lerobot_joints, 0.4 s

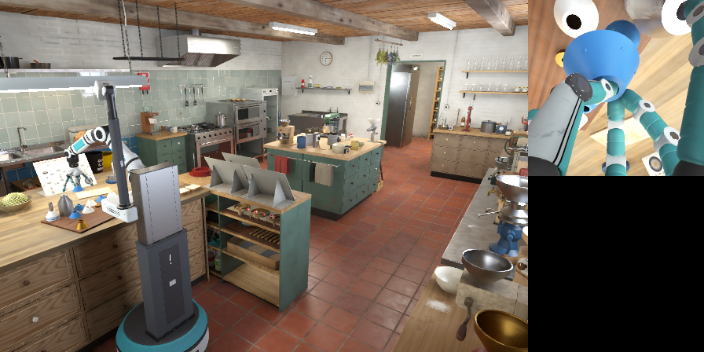R joints -12 39 80 -4 55 26, 707 118 201, 12 -4 -99, 97 -21 13, 5, tips 0 -10 146, 89 -29 145, 7 9 146, -7 9 146, -89 -29 145. Torso joints 795. Base. Camera -1758 1084 975, 59 -75 -30, -78 -62 0
{"j1.pos": -11.5, "j2.pos": 39.0, "j3.pos": 79.6, "j4.pos": -4.1, "j5.pos": 54.9, "j6.pos": 25.8, "grip.pos": 3, "thumb_x.pos": 0.0, "thumb_y.pos": -9.7, "thumb_z.pos": 145.6, "index_x.pos": 89.5, "index_y.pos": -28.8, "index_z.pos": 144.7, "middle_x.pos": 6.7, "middle_y.pos": 8.7, "middle_z.pos": 146.2, "ring_x.pos": -6.5, "ring_y.pos": 8.9, "ring_z.pos": 146.1, "little_x.pos": -89.0, "little_y.pos": -29.2, "little_z.pos": 144.9, "t1.pos": 794.8, "forward.pos": 0.0, "left.pos": 0.0, "turn_left.pos": 0.0}

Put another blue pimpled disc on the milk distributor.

{"j1.pos": -20.2, "j2.pos": 41.0, "j3.pos": 75.1, "j4.pos": -6.9, "j5.pos": 55.7, "j6.pos": 36.8, "grip.pos": 0, "thumb_x.pos": 0.0, "thumb_y.pos": -3.7, "thumb_z.pos": 142.4, "index_x.pos": 89.3, "index_y.pos": -28.8, "index_z.pos": 144.7, "middle_x.pos": 2.5, "middle_y.pos": 4.2, "middle_z.pos": 142.4, "ring_x.pos": -1.7, "ring_y.pos": 4.1, "ring_z.pos": 142.7, "little_x.pos": -88.7, "little_y.pos": -29.1, "little_z.pos": 145.1, "t1.pos": 794.8, "forward.pos": -0.2, "left.pos": 0.0, "turn_left.pos": 0.0}
